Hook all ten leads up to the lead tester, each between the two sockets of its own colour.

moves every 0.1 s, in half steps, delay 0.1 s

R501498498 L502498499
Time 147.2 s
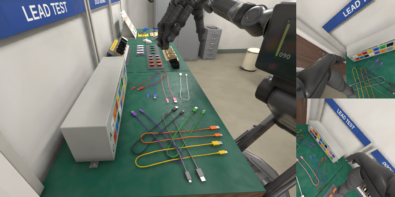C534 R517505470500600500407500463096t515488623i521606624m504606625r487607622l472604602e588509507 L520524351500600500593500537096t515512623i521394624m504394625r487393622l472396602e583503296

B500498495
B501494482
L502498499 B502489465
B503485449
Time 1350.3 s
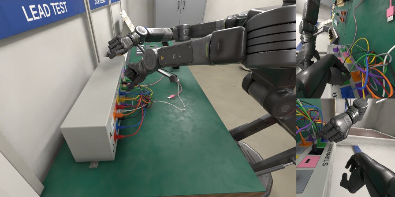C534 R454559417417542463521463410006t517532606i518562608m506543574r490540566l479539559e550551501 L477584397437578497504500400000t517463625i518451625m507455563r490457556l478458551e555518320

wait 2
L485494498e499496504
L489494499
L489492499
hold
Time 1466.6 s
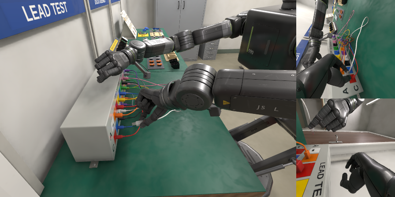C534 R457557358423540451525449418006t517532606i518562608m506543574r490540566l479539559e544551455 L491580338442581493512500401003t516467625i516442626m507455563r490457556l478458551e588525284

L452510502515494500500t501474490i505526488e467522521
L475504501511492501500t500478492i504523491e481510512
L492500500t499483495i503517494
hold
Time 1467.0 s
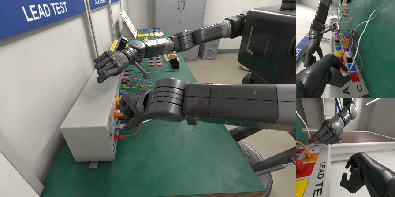C534 R457557358423540451525449418006t517532606i518562608m506543574r490540566l479539559e543551455 L480583338443582500512509401003t515467625i516442626m507455562r490457556l478458551e580530289

Lt503484495i502518493
hold
hold
hold
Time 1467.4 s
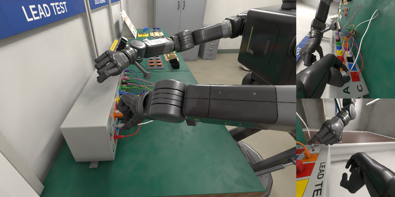C534 R457557358423540451525449418006t517532606i518562608m506543574r490540566l479539559e544551455 L480583338442582500513509401004t513467625i516442626m507455562r490457556l478458551e580530289

L503496503
R504496505 L502496506
L502496508
hold
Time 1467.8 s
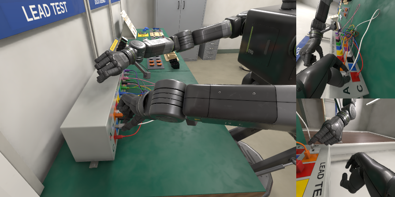C534 R457557358423540451525449418006t517532606i518562608m506543574r490540566l479539559e544551455 L480583338442582500513509401004t513468625i516442626m507455562r490457556l478458551e580530289

R503496503
hold
hold
L501498502502502506500
L501498502503502510500
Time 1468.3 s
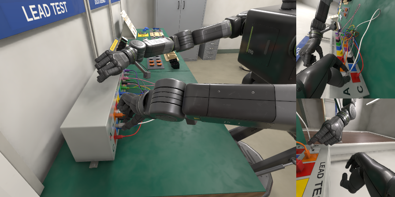C534 R457557359423540451525449418006t517532606i518562608m506543574r490540566l479539559e544551456 L480583339442582500513509401004t513468625i516442626m507455562r490457556l478458551e580530289

L501498502502502508500
L497494505
L497496505
hold
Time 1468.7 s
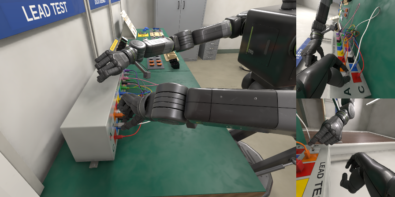C534 R457557359423540451525449418006t517532606i518562608m506543574r490540566l479539559e544551456 L480583339438579502511511401004t513468625i516442626m507455562r490457556l478458551e581532288

L501498502
hold
hold
L501496502
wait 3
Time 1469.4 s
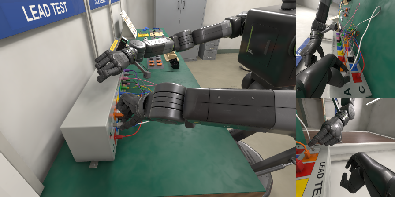C534 R457557359423540451525449418006t517532606i518562608m506543574r490540566l479539559e544551456 L479583339439579502511511401004t513468625i516442626m507455562r490457556l478458551e580532289

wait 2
L501494502
hold
L499496502
L499498502
L499498502
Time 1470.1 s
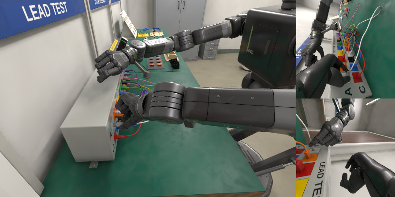C534 R457557359423540451525449418006t517532606i518562608m506543574r490540566l479539559e544551456 L478583339439579502511511401004t513468625i516442626m507455562r490457556l478458551e580532289

L498496501
L498496501t502482494
L497496503
Lt502479493i503520492m500500501
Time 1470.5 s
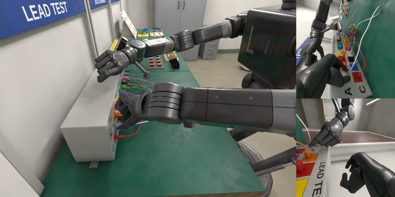C534 R457557359423540451525449418006t517532606i518562608m506543574r490540566l479539559e544551456 L478583339439579502511511401004t514468625i516443626m507455562r490457556l478458551e580532289

Lt502476492i503522491
Lt503473490i504525489
Lt503471489i503528487
L501496504t503469487i502530485
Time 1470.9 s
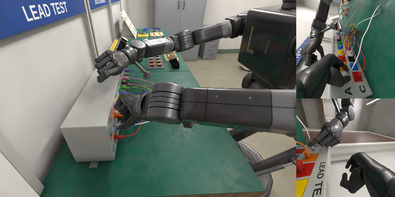C534 R457557358423540451525449418006t517532606i518562608m506543574r490540566l479539559e544551456 L478583339439579502511511401003t514467625i518443626m507455563r490457556l478458551e580532289

Lt504467486i505532484
hold
hold
L498496501
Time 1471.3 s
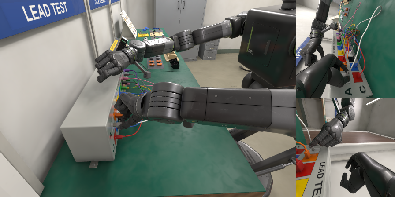C534 R457557359423540451525449418006t517532606i518562608m506543574r490540566l479539559e544551456 L478583339439579502511511401003t513467625i516443626m507455563r490457556l478458551e579532289

L496496501
L494496502
L494496500
L492496500
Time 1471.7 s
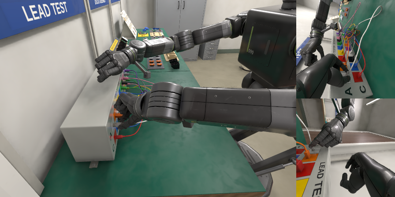C534 R457557359423540451525449418006t517532606i518562608m506543574r490540566l479539559e544551456 L478583339439579502511511401003t513467625i516443626m507455563r490457556l478458551e579532289

L489496499
L489496499
L492496500
L491496498
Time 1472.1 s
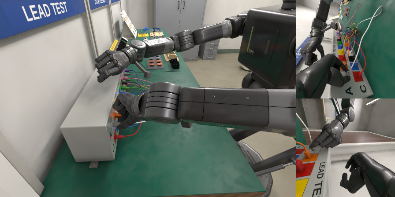C534 R458557359423540451525449418006t517532606i518562608m506543574r490540566l479539559e544551455 L477582339439579503511511401003t513467625i517443626m507455563r490457556l478458551e578533290

L489498499
hold
hold
hold
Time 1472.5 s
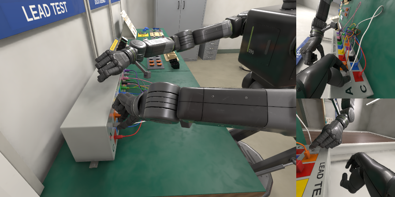C534 R458557359423540451525449418006t517532606i518562608m506543574r490540566l479539559e544551455 L476583339439579503511511401003t514467625i517443626m507455563r490457556l478458551e578533290

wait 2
L496496501t501483495i502517494
L501496502t499500500i500501500
Lt500501500i500499500
Lt500501500i500499500
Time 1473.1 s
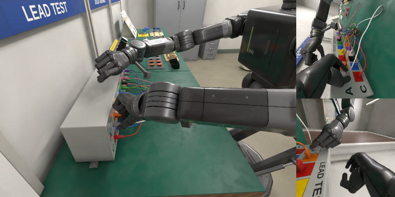C534 R457557359423540451525449418006t517532606i518562608m506543574r490540566l479539559e544551455 L477582339439579502511511401005t514469625i516442627m507455563r490457556l478458551e578533290

Lt500501499i500499499
L505498503t500502499i500498499
L507498502496502501500t500507499i499491499m500502503r500502504l500501503
L511498501492504500500t501505500i499492499m500501504r500501503
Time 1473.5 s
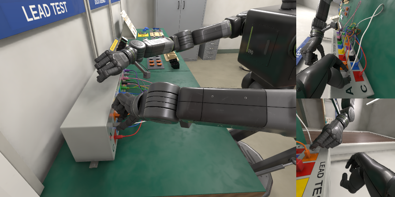C534 R457557359423540451525449418006t517532606i518562608m506543574r490540566l479539559e543551456 L476582339439579502511511401008t514470625i516440626m507455563r490457556l478458551e578533290

L513500502488506502500t501501500i499496500m500501508r500502507l501502506
L516504504487506504500t501498500r500501504l500500503
L518502505489508503500m500499504r500500504l500500503
L522500504490508503500m499500502r500500502l500500502
